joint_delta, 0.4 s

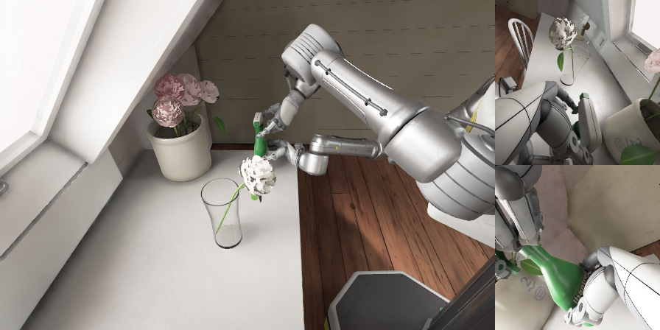R joints 32 13 -44 97 145 63 -35, 706 49 106, 76 60 -24, 62 -79 0, 77, tips 11 7 134, 25 103 137, 7 98 136, -11 98 132. L joints 109 11 -119 59 -86 94 36, 702 55 233, 74 35 -57, 59 -75 30, 59, tips 10 3 134, 15 -97 136, 7 -47 74, -11 -44 66. Torso joints 689. Camera 101 659 755, 58 -50 -64, -70 -72 -7

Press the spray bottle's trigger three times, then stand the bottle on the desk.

R500500500502500501499485t495527496i500498500m500490499r500496500 L500501501501500498502507t499502500i501494500m500500505r500500504
